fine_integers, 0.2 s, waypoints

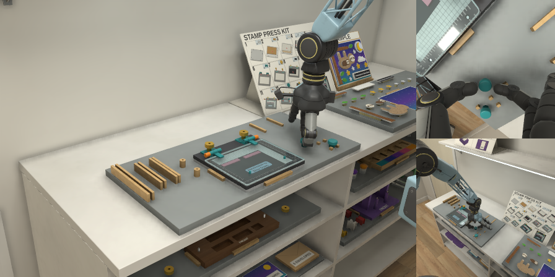R 673 66 889, 0 0 -100, 88 -47 0, 30, tips 0 -27 157, 30 125 157, 0 26 160, -30 125 157. Base. Camera -283 802 1439, 83 -37 -43, -39 -92 3
67319,6636,88935,26898,16174,-43,2950,0,-2715,15739,3034,12474,15699,0,2566,16024,-3034,12486,15689,0,0,0

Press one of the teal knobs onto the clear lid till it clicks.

67387,6629,88553,26893,16162,-23,2975,0,-2721,15793,3034,12479,15719,0,2521,16015,-3034,12481,15696,6,0,-1
